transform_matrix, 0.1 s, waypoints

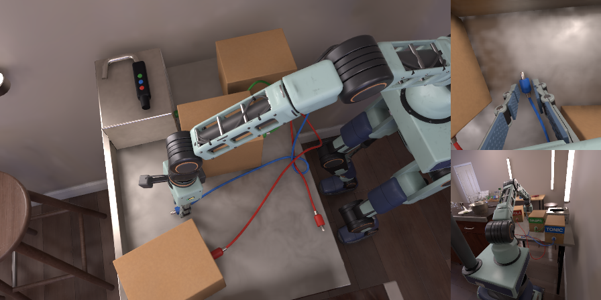R 714 77 897, 17 4 -98, 19 -98 0, 29. Base. Camera 638 401 1853, -7 -42 -90, -97 25 -4
matrix: 0.967 0.187 0.173 0.714 0.183 -0.982 0.036 0.077 0.176 -0.003 -0.984 0.897; gripper: 0.029
base: 0.000 0.000 0.000

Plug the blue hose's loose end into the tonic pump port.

matrix: 0.967 0.185 0.177 0.715 0.181 -0.983 0.038 0.077 0.181 -0.005 -0.983 0.885
